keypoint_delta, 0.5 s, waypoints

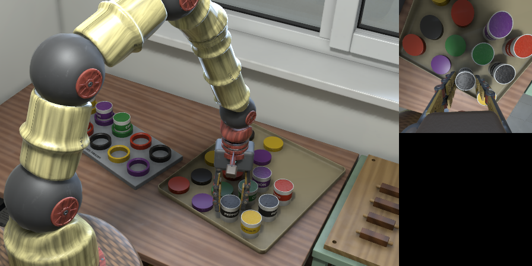R 102 1058 1113, -1 100 -1, 100 0 -9, 49. Base. Camera 1117, 1 60 80, 100 -2 0

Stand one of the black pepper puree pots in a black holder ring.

R470461522504500500495500501 B500500500
